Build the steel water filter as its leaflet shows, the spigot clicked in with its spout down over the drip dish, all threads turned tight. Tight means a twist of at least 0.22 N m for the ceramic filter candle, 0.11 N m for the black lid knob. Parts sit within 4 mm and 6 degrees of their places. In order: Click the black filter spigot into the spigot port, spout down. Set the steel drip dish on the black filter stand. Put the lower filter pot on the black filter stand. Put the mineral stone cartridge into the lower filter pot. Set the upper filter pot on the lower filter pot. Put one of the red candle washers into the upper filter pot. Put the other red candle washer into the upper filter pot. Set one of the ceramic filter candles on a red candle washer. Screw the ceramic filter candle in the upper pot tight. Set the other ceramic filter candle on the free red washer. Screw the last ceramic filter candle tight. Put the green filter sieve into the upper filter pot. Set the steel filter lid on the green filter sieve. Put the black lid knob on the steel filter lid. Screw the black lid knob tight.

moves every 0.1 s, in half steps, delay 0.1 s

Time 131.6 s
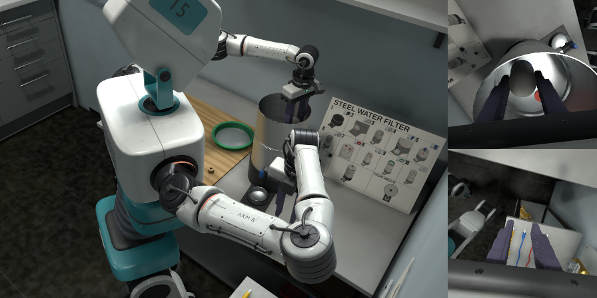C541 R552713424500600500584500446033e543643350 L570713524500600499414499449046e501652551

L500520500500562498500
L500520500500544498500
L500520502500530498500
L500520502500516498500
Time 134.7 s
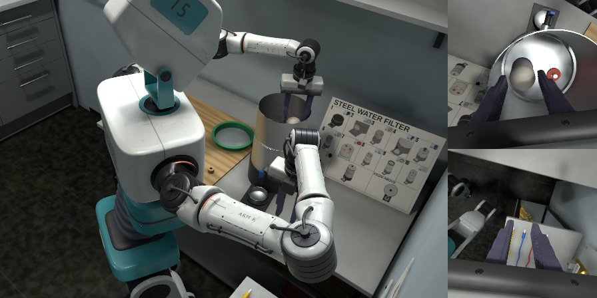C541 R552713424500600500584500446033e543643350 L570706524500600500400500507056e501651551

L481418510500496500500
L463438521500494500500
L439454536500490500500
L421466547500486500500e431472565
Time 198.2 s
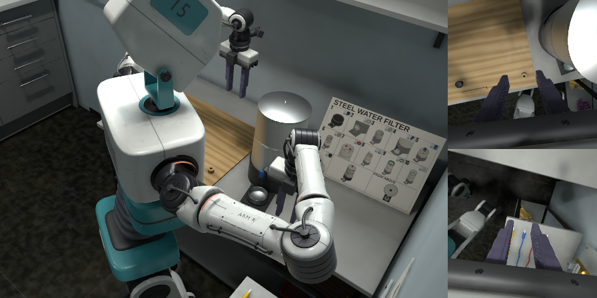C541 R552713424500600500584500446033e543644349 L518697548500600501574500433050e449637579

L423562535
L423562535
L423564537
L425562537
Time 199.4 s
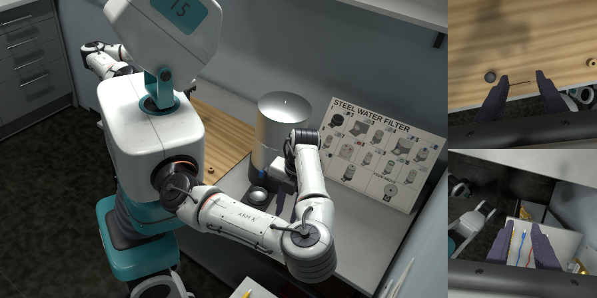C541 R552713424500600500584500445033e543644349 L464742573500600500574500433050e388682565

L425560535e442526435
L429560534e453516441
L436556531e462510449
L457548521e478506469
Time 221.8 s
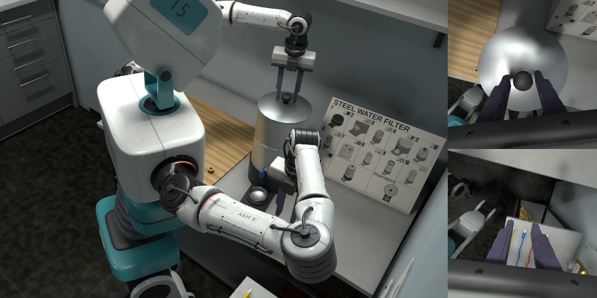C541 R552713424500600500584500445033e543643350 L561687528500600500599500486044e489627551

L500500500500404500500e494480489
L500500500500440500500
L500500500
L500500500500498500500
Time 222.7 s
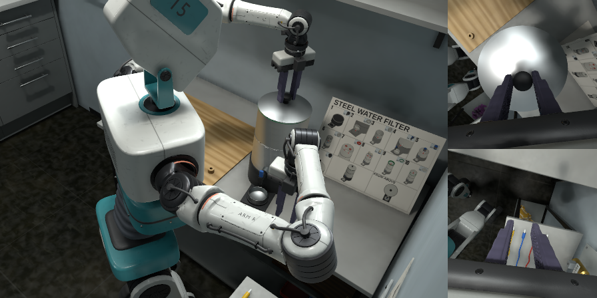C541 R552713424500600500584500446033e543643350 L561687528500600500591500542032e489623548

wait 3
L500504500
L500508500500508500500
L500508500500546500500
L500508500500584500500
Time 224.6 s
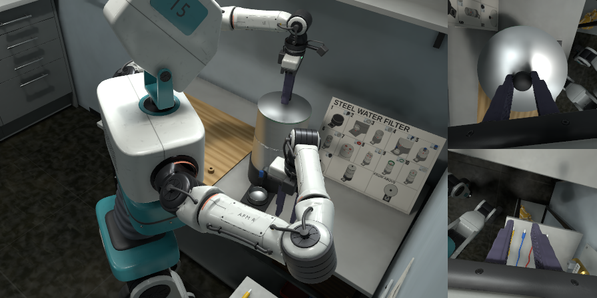C541 R552713424500600500584500445033e543643350 L561687528500600500456500410032e491633554

L500508502502608500500
L500508502502608500500
L500508502502606500500e501508504
L500508502502606500500e499506504
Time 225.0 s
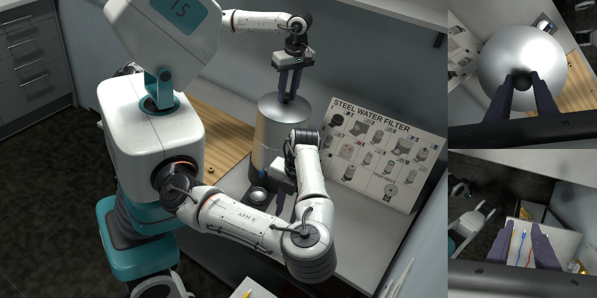C541 R552713424500600500584500445033e543643350 L561687528500600500405500470032e492637554

L500508502502606498500e503510505
L502508502502606498500e501512506
L502508502500606500500e501512504
L502508502500606500500
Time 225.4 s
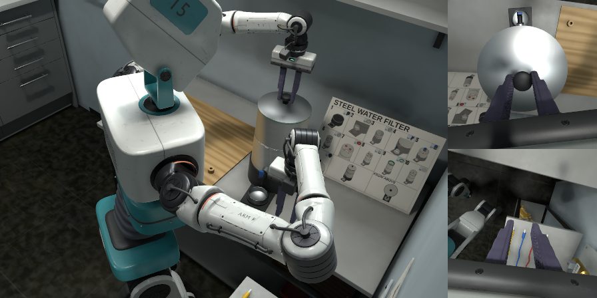C541 R552713424500600500584500446033e543643350 L561687528500600500418500557032e493638555

L502508502500606498500
L502508502500606498500
L502508502500606500500
L502508502500600500500
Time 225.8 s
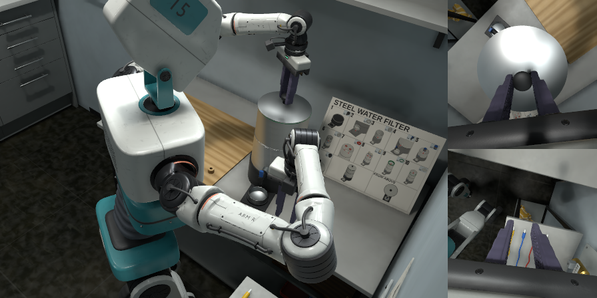C541 R552713424500600500584500446033e543643350 L561688528500600500474500597032e494640555

L502508502500562498500
L502508500500522500500
hold
hold
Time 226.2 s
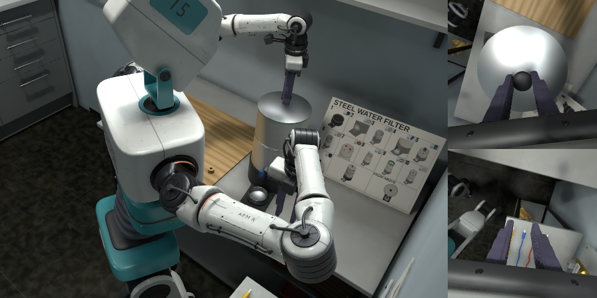C541 R552713424500600500584500445033e543643350 L561688528500600500512500599032e494641555

L502504500500500500512
L502502500
hold
L500500500500492498500
L500500500500456500500
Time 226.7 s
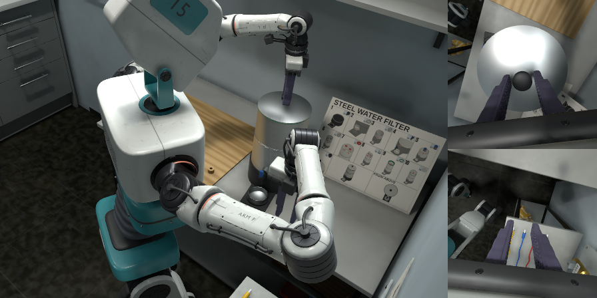C541 R552713424500600500584500445033e543643350 L561688528500600500511500599044e494641555

L500500502500418500500
L500500500500402500500e494486499
L500498500500398500500
L500500500498398500500
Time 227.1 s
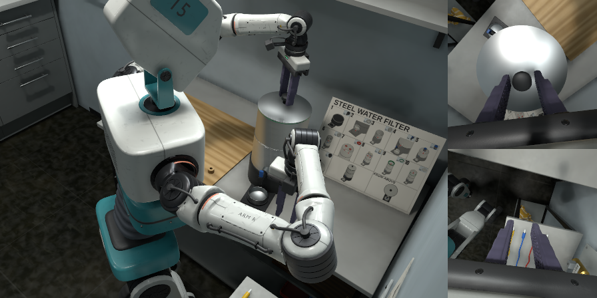C541 R552713424500600500584500445033e543643350 L561688528500600500451500587044e493639555

L500502500498398498500
L500500500500398500500
L500498500500398500500
L500500500500398500500
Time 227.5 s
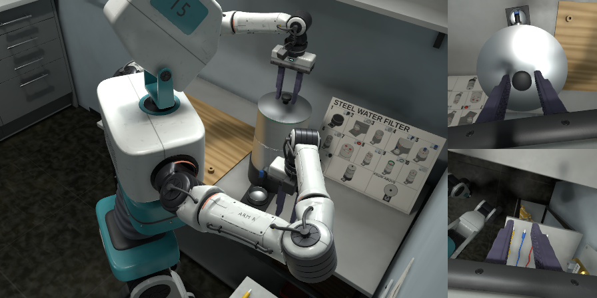C541 R552713424500600500584500446033e543643350 L561688528500600500407500537044e493638555

L500500500498398500500e495486497
L500500500498398500500
L500500500500398500500
L500500500500398500500
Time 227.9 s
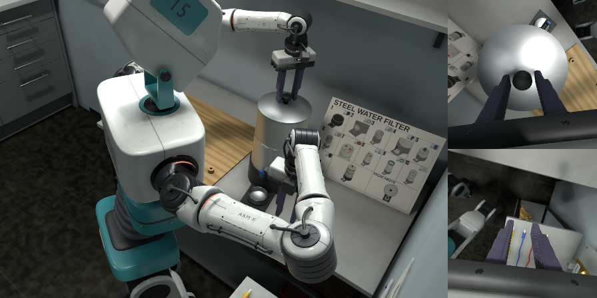C541 R552713424500600500584500445033e543644350 L561688528500600500408500460044e492636554

L500500500500398500500
L500500500500400500500
L500500500500406498500
L500500500500442498500
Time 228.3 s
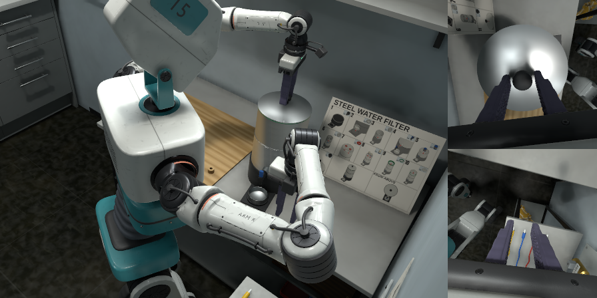C541 R552713424500600500584500445033e543644350 L561688528500600500463500407044e492634554

L500500500500480500500
hold
hold
L500500500500502500460
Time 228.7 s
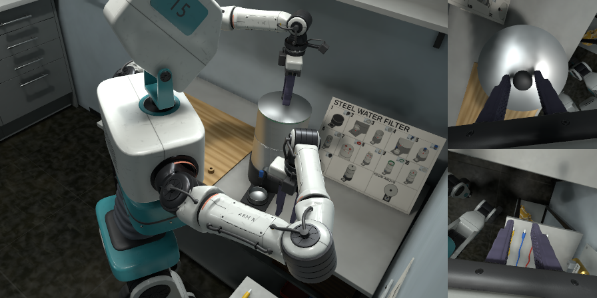C541 R552713424500600500584500446033e543644350 L561688528500600500489500401044e491633553

L500500500500502500460
L500500500500500500460
hold
L500500500500500500467
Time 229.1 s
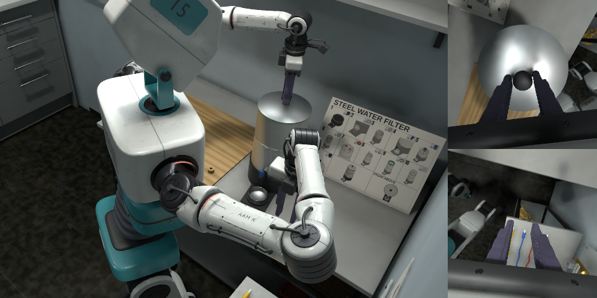C541 R552713424500600500584500446033e543644350 L561688528500600500488500401032e491633553

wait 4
L500506500
L500510500500508500500
L500512500500542500500
L500512500500580500500e501508506
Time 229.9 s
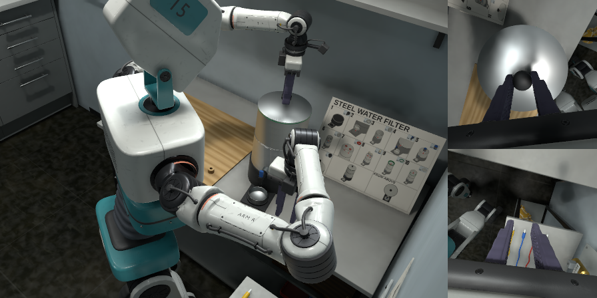C541 R552713424500600500584500445033e543643350 L561688528500600500482501402032e491633554

L500512500500598500500e501508506
L500512500500602500500
L500512500500602500500
L500512500500600500500
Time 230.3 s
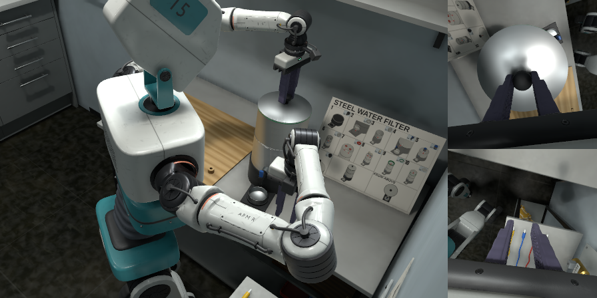C541 R552713424500600500584500446033e543643350 L561688528501600500421501439032e492635554

L500512498500600500500
L500512498502602500500
L500512500502602500500
L500512500500602500500
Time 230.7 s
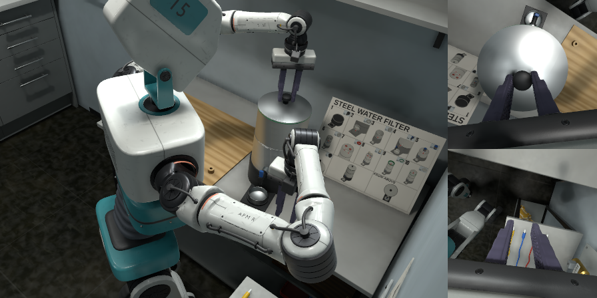C541 R552713424500600500584500446033e543643350 L561688528501600500402501520032e493638555

L498512500502602500500
L498512500502598500500e501508504
L500512500500582500500e502504502
L500512500500562500500
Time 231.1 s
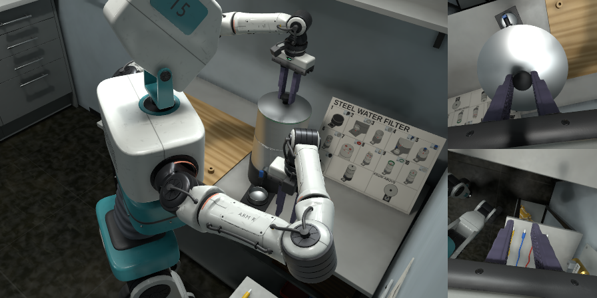C541 R552713424500600500584500445033e543643350 L561688528501600500434501575032e493639555

L500512500502544500500
L500512502502530500500
L500512502500518500500
hold
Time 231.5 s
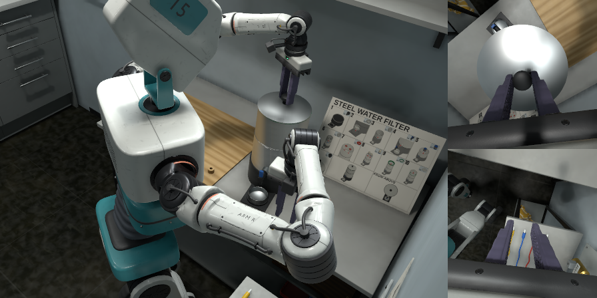C541 R552713424500600500584500445033e543643350 L561688528501600500457500590032e493640555

hold
L502512502
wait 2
L502508502502500500512
L502504502502498500500
hold
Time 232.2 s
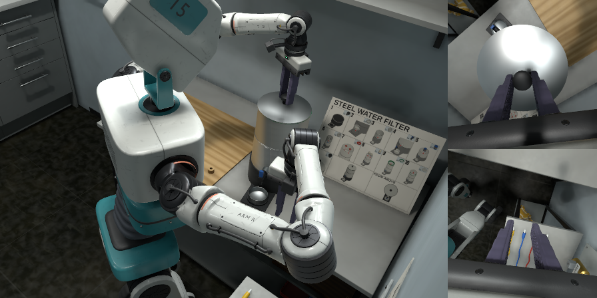C541 R552713424500600500584500445033e543643350 L561688528501600500458500591032e493640555

hold
L500500502500500500500
hold
hold
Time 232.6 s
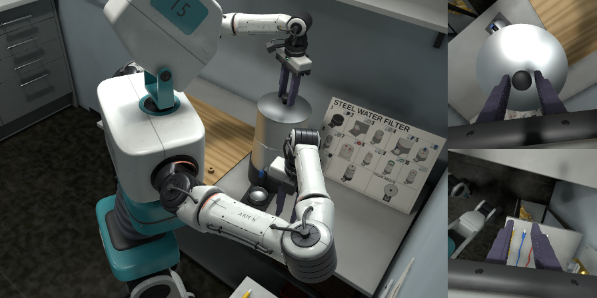C541 R552713424500600500584500445033e543643350 L561688528500600500457500590044e493640555

hold
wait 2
L500476500
L498450500e497468483
L488436498e489454483
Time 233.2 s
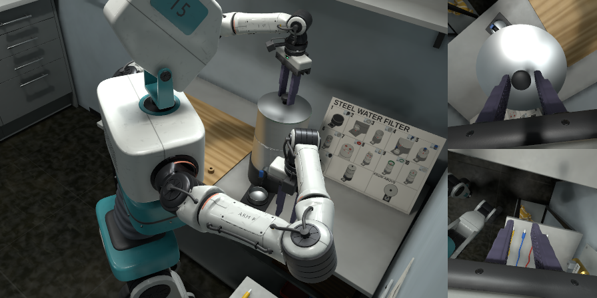C541 R552713424500600500584500446033e543643350 L561686528500600500457500590044e493639555

L474438499e479450492
L453458500e460460514
L433486500e449480538
L414510500e439498557
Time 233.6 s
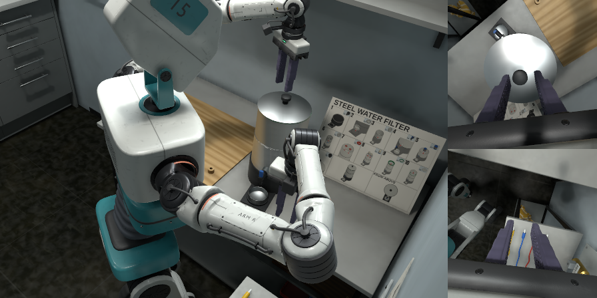C541 R552713424500600500584500446033e543643350 L555674528501600500458500591044e488629554

L404526498e432508561
L400532497e433514557
L406530499e437516548
L429524499
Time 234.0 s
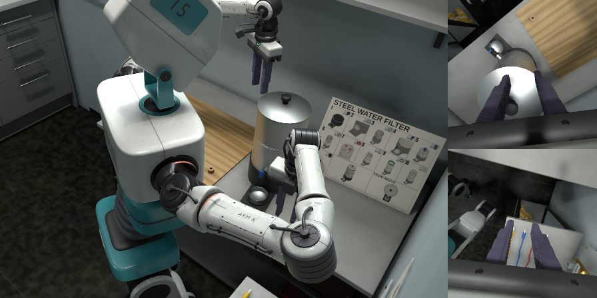C541 R552713424500600500584500446033e543643349 L535678528501600501458500591044e473630567

L453518498
L476508499
hold
hold
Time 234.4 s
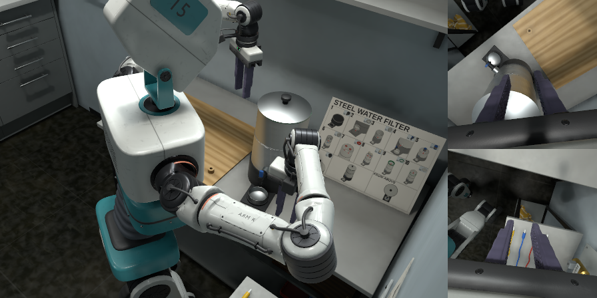C541 R552713424500600500584500445033e543644349 L523682528501600500457500591044e465632572

hold
hold
hold
hold
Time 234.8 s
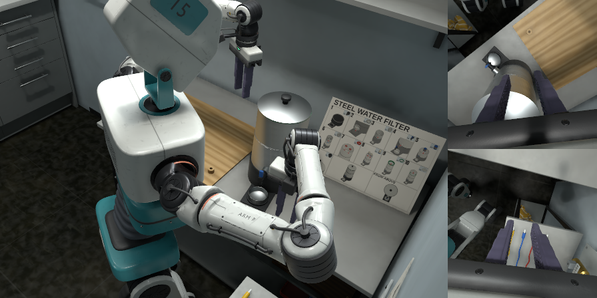C541 R552713424500600500584500445033e543643350 L523682528501600500457500590044e465632572

hold
hold
hold
hold
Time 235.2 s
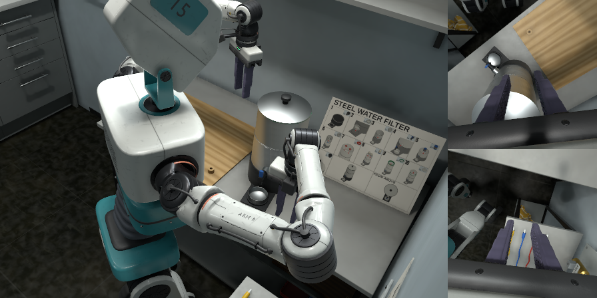C541 R552713424500600500584500446033e543643350 L523682528500600500457500590044e465632572

hold
hold
hold
hold
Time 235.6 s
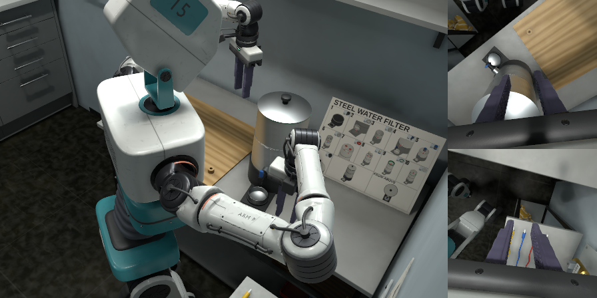C541 R552713424500600500584500446033e543643350 L523682528500600500457500590044e465632572

done
